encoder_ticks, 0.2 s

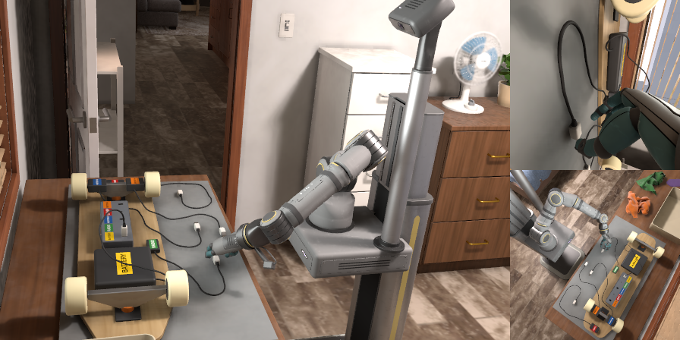R joints -90 49 -54 99 -23 50 47, 449 192 47, 0 -71 -71, 100 -1 0, 22, tips 13 15 104, 13 63 106, 5 36 62. Torso joints 460. Base. Camera 768 1495 842, -27 -88 -38, -96 26 8
1028,2610,1428,3176,1785,2614,2588,22,13,15,104,13,63,106,5,36,62,460,0,0,2048

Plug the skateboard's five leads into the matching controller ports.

1032,2625,1431,3199,1784,2583,2604,16,13,18,104,13,57,106,5,36,62,460,0,0,2048
